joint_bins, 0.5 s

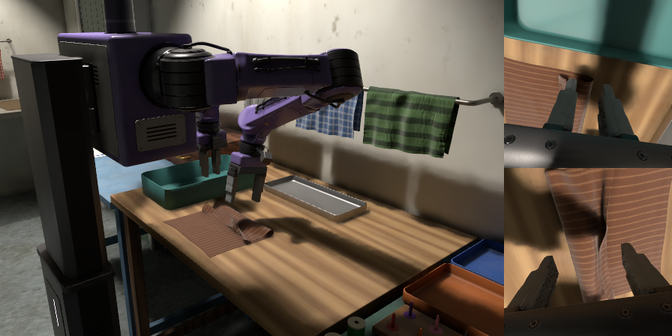R joints 92 27 62 115 -66 -77 16, 329 -54 81, -21 0 -98, -98 1 21, 80. L joints 73 48 83 131 -81 -99 25, 333 115 112, 0 0 -100, 100 -1 0, 29. Torso joints 823. Base. Camera -330 -939 536, 58 75 -32, 79 -62 -1

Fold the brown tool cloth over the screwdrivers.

116 108 116 134 62 141 175 216 128 128 128 128 128 128 128 79 128 128 128 128
